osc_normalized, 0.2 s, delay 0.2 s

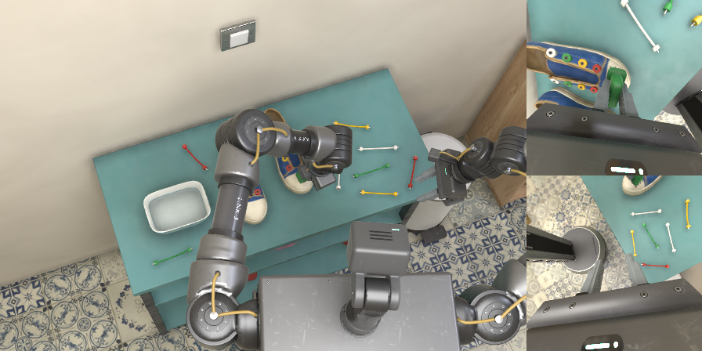R 430 -228 1005, 0 50 -87, 100 0 0, 40. L 526 29 885, 23 11 -97, -87 -42 -25, 17. Base. Camera -225 220 2674, 38 -4 -92, -3 -100 3

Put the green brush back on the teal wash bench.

[0.000, 0.000, 0.000, 0.000, 0.000, 0.000, 0.27, -0.014, 0.084, 0.122, -0.031, 0.000, 0.093, 0.99, 0.000, 0.000, 0.000]
